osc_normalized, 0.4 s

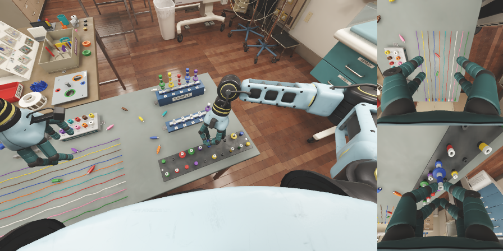R 323 -129 101, -35 25 -90, -69 -72 7, 4, tips 18 -9 129, 19 11 131, -19 4 130, -19 -5 130. L 314 303 253, 0 0 -100, -98 -19 0, 61, tips 18 38 131, 19 -39 131, -19 -38 131, -19 38 131. Base. Head -10 60. Camera 118 -11 608, 49 -9 -87, -17 -98 0

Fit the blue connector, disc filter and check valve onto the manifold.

[0.002, -0.001, -0.062, -0.003, 0.002, 0.000, 1.00, 0.000, 0.000, 0.000, 0.000, 0.000, 0.000, 0.000, 0.000, 0.000, 0.000, 0.000, 0.000, 0.000, 0.000, 0.000, 0.000, 0.000, 0.000, -0.09, 0.000, 0.000, 0.000, 0.000, 0.000, 0.000, 0.000, 0.000, 0.000, 0.000, 0.000, 0.000, 0.000, 0.000, 0.000, 0.000, 0.000]
